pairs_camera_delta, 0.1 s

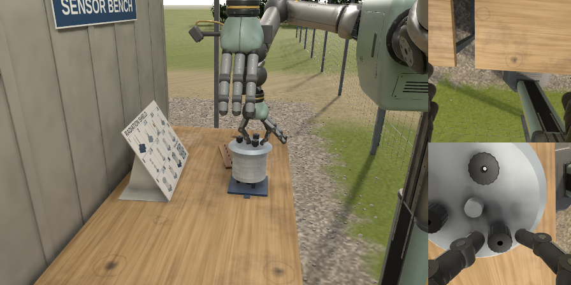R 148 -8 1223, 4 93 36, 96 6 -26, 31, tips 0 -25 145, 23 102 129, 0 24 147, -23 102 129. L 51 -89 658, 0 93 38, 16 -38 91, 126, tips 0 76 145, 23 -74 147, 0 -74 147, -23 -74 147. Base. Camera 660, 0 -93 -38

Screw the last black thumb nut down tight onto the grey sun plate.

R: position x=+0 y=+0 z=-1 rotation rx=-0.1 ry=-27.5 rz=-11.2 grip=-1 thumb thumb_x=+0 thumb_y=+0 thumb_z=+0 index index_x=+0 index_y=+0 index_z=+0 middle middle_x=+0 middle_y=+0 middle_z=+0 ring ring_x=+0 ring_y=+0 ring_z=+1 | L: position x=+0 y=+0 z=+0 | base forward=+0 left=+0 turn_left=+0.0
